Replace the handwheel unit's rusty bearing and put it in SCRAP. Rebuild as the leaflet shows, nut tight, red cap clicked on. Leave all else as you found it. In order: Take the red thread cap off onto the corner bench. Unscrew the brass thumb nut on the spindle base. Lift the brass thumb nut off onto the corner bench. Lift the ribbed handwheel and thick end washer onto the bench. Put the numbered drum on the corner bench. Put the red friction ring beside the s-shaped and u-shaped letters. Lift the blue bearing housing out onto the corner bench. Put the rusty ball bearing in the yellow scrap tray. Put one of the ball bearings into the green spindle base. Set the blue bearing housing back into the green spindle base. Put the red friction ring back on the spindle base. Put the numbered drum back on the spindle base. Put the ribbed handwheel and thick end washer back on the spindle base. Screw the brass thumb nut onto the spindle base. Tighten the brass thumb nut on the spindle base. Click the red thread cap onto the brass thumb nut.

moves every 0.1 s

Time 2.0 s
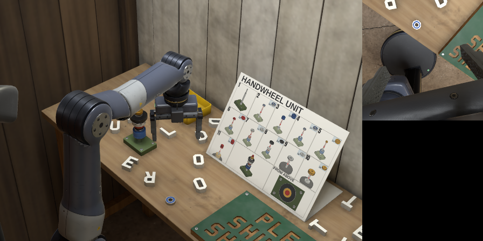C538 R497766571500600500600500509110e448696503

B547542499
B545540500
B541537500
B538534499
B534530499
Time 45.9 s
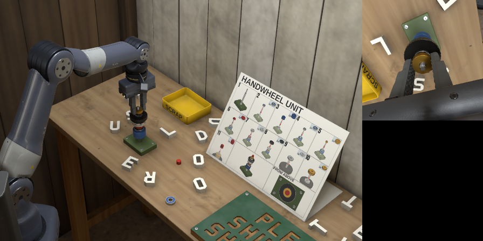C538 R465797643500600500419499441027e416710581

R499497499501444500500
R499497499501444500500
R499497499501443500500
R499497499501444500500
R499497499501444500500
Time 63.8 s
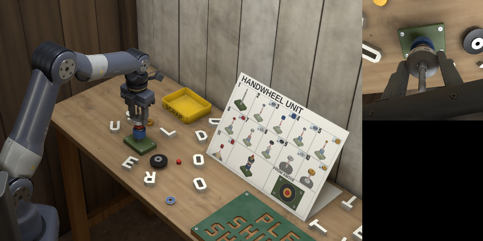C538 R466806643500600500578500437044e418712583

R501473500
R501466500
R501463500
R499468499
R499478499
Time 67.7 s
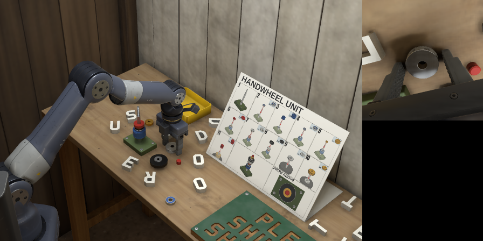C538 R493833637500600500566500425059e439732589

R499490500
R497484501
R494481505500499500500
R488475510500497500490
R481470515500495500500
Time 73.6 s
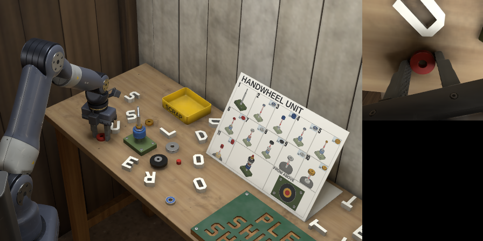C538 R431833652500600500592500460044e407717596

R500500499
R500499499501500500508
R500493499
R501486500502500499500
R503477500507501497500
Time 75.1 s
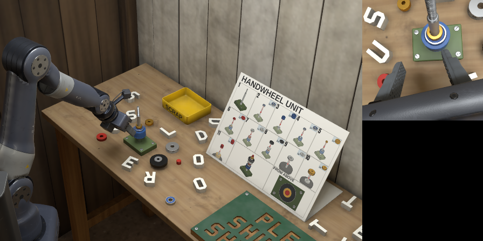C538 R456815639534582546580501440057e404701569

R520504495507504493500
R518507505504502496500
R516510513
R513509514
R509506510
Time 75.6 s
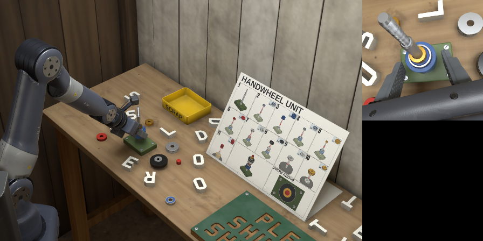C538 R465818642540577550578500437057e411705575

R504503505
R501500501
hold
hold
R500500499500500500460
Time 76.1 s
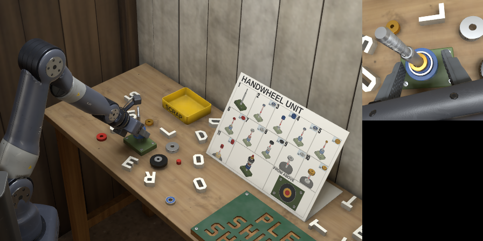C538 R466819644540577550578500437057e412706576

R500500499500500500460
R500500500500500500460
R500499500500500500460
R500499500500500500490
R500499500500500500490
R499498499500500500490
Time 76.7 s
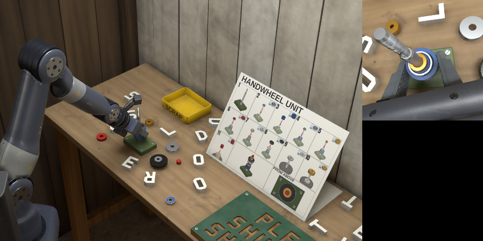C538 R467820644540577550578500437043e412706576

R499493500
R499485500
R500473500
R500464500
R500458500
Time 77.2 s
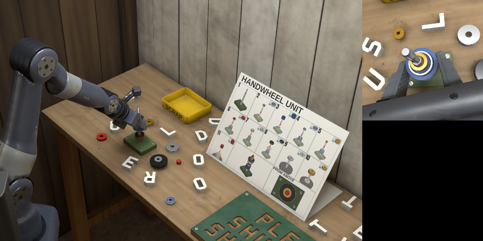C538 R466809644540577550578500437043e407702570

R499457500
R500457500
R500460500
R500469500501500500500
R500480500
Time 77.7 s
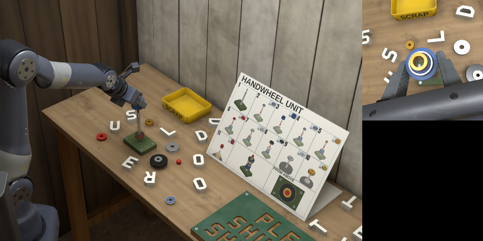C538 R466788644540577550578500437043e398697559

R500491500
hold
R500499500
hold
R499499499
R494497497500499500500
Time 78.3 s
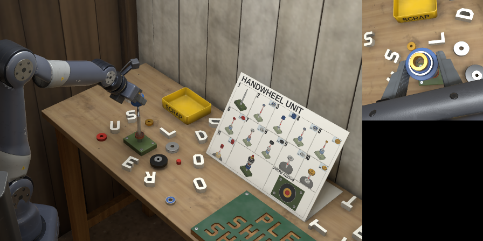C538 R466785644540577550578500437043e397697558

R487496496500498500500
R474503492500497500500
R464514489500495500500
R464529489500495500500
R470541491500495500500
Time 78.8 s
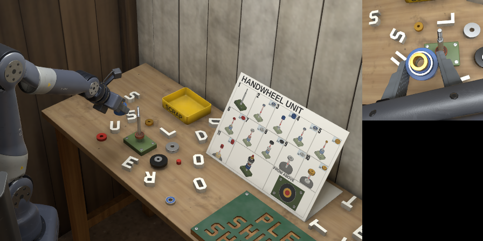C538 R452792640537576553582500442043e392696554

R478548493500496500500
R485551495
R490552497500499500500
R493552498
R497544499500499500500
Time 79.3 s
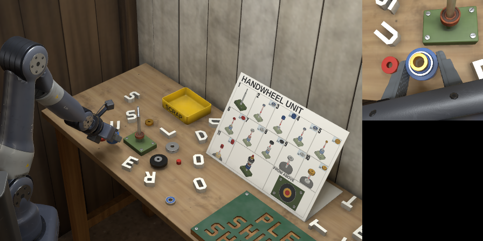C538 R444822638535576554584500446043e402701570

R499532499
R500522499
R500514499
R500506499
hold
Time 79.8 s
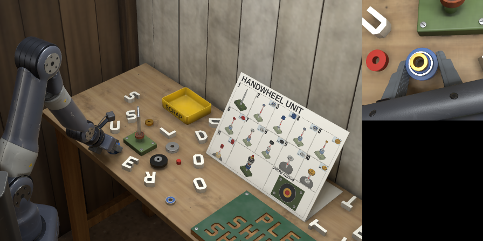C538 R444831638534576555585500447043e408707580

hold
R500499500500500500514
hold
hold
R500500499
hold
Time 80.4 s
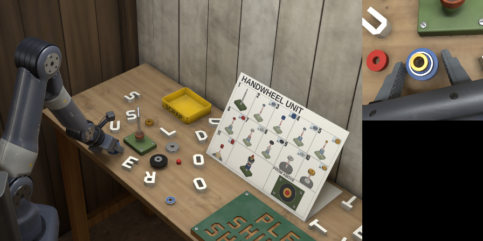C538 R444831638534576555585500447057e408707580

hold
R499496499
R499490498
R498484497
R498478497
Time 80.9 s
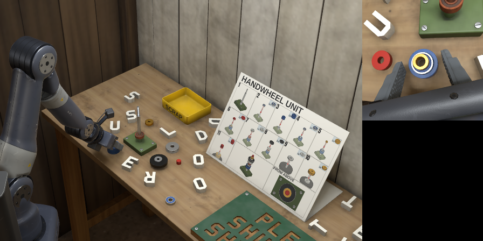C538 R444826637534576555585500447057e406705577

R504476496500502500500
R515479495500504500500
R529485498500506500488
R541491504500507500500
R541500511500506500500
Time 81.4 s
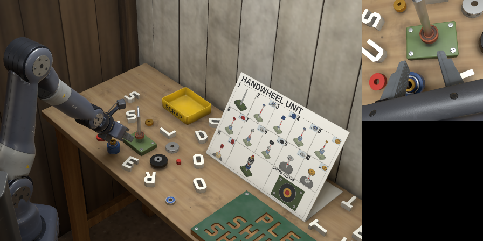C538 R457818637539576551579500439045e405702570

R535507518500504500500
R525510519
R515508513
R507504507
R502501502500500500500
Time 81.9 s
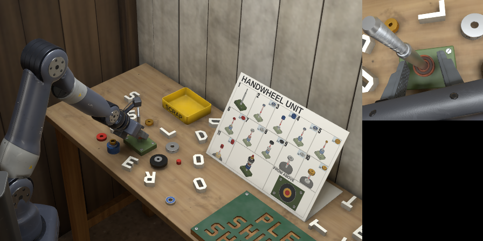C538 R466822644540577550578500437045e413707577

hold
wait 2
R500499500500500500460
R500499500500500500460
R500500500500500500460
R500500499500500500466
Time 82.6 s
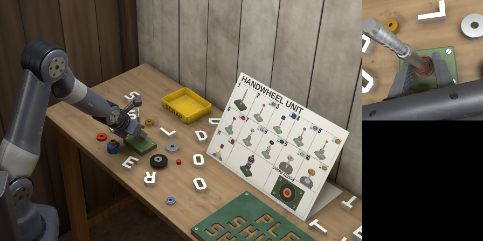C538 R467822644540577550578500437031e413707577

hold
hold
R500496500
R499489500
R499478500
R500467499
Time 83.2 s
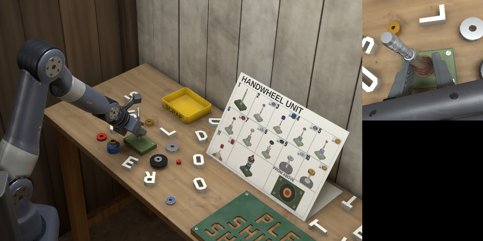C538 R466818644540577550578500437031e410705574

R500459499
R500455500
R500456500
R500456500
R500464500
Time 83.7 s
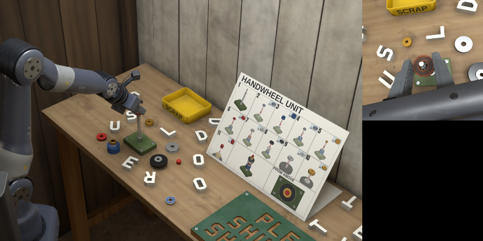C538 R466794644540577550578500437031e400698562

R500474500
R500485500
R500494500
hold
hold
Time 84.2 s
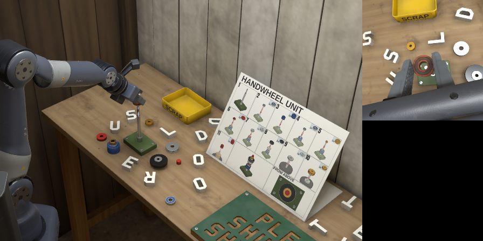C538 R466786644540577550578500437031e398697559

hold
R504500505
R509500511
R518500521
R525501529
R530503534
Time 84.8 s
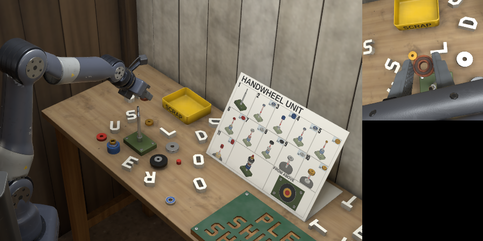C538 R473787653540577549578500437031e404700566

R532504537
R532506538
R532508538
R532510537
R532512537
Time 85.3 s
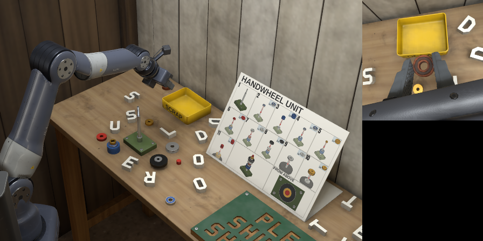C538 R491791674540577549578500437031e418713584

R530516536
R529520534
R527526531
R523531527
R518535521
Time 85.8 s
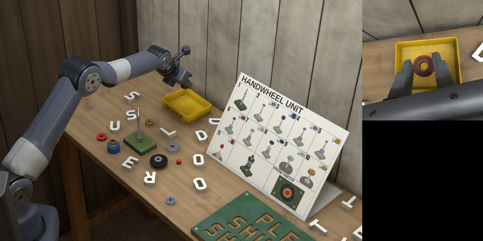C538 R506804692540577549578500437031e432736599

R512536513
R506528506
R501517502
R499507500
hold
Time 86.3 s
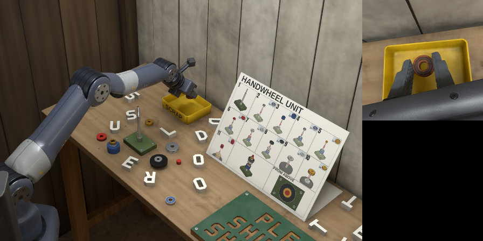C538 R510817696541577550578500437031e436746604

hold
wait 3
R500498498
hold
R499498499
hold
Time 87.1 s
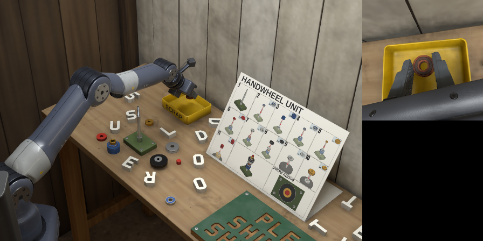C538 R510817696540577550578500437031e436746604

hold
R500506499
R500515499
R499524499501501500500
R499527499
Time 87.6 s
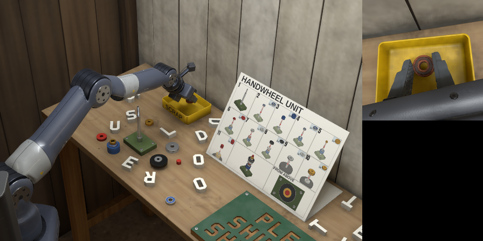C538 R510823696541577550577500437031e436749605

R499522499
R500515499
R500506499
hold
hold
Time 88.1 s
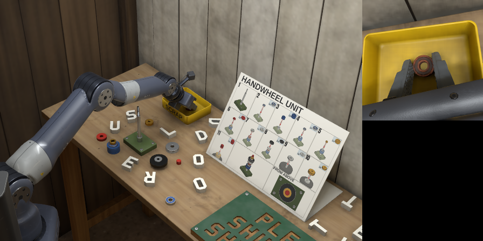C538 R510830696541576550577500436031e437752606

R499500499499500500515
hold
R499500499500500500500
hold
R499495499
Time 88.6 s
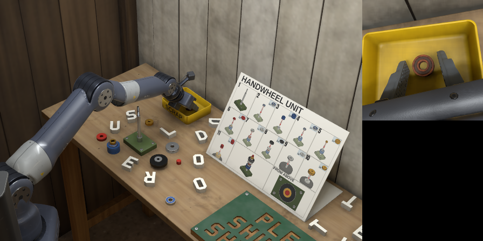C538 R510831696541577549577500436046e437752606

R498488498
R497475496
R495461493
R493452487
R492450479500501500500
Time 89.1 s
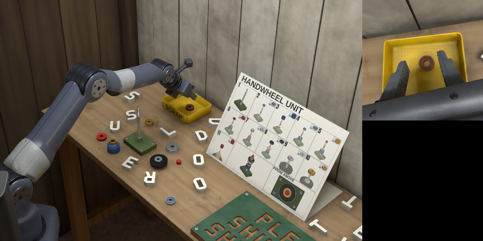C538 R507813691541577550577500436046e434741602

R491455470500502500500
R490462461500503500500
R489471454500503500500
R489480449500504500500
R489489447500505501500
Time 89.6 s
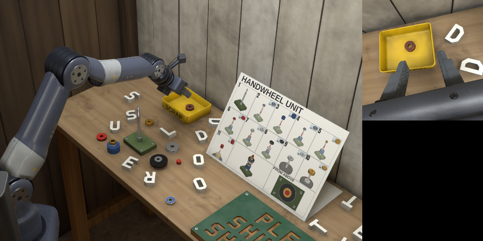C538 R502797668544576547573500432046e425718586

R489495446499505501500
R491500444499505500500
R491505445500506500500
R491508445500507500500
R491511445499507500500
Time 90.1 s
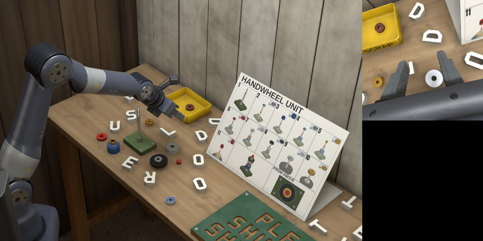C538 R497799638549576542565500424046e417706570

R492513446499507500500
R492515446500508500500
R492516446500508500500
R492518446500509500500
R493518448500509500500
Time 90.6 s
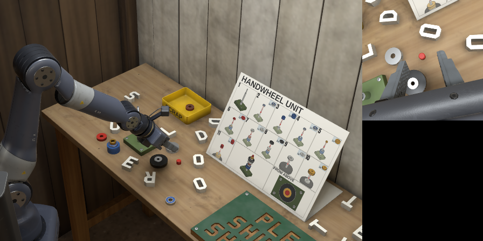C538 R493807612554576535554500416046e412701559

R493520447499509500500
R494521447499510500500
R494522448500511500500
R494521450500511501500
R495520453499510501500
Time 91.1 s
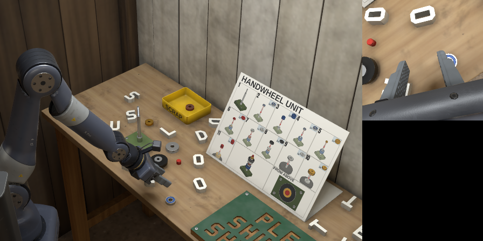C538 R489819582560577523536501407046e414701553

R496517462499508500500
R498512475500506500500
R499506487500503500500
R499502494
hold
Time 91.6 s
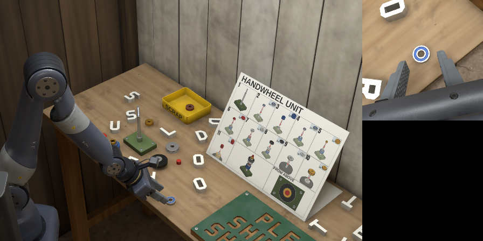C538 R488824573561577519529500404046e418702551

hold
hold
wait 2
R501500501
hold
R500501501
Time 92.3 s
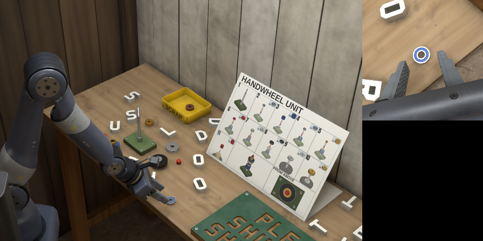C538 R489824573561577519529500404046e419702551

hold
hold
R502502502
R505506504
R509513506
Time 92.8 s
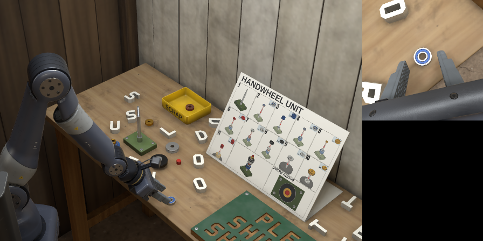C538 R490826574561577519529500404046e421703552

R511517506500499500500
R510514504
R506509502
R502504501
hold
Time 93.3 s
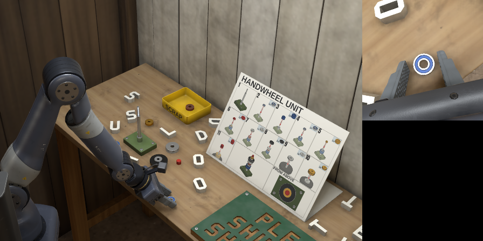C538 R494831576561577520530500405046e429708555

hold
R500499500500500500460
R500499500500500500460
R500500500500500500460
hold
R499499500
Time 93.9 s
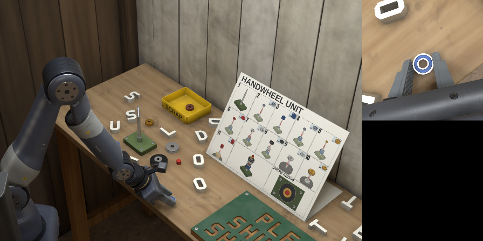C538 R494831576561577520530500405030e429708555

R499494500
R500485500
R499472502
R497461506500498500500
R494457515500496500500
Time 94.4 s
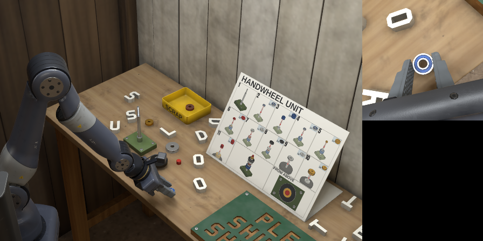C538 R493820577561577520531500405030e418702552

R491458524500494500500
R488462533500491500500
R485467538500490500500
R483472542500489500500
R482475546500488500500
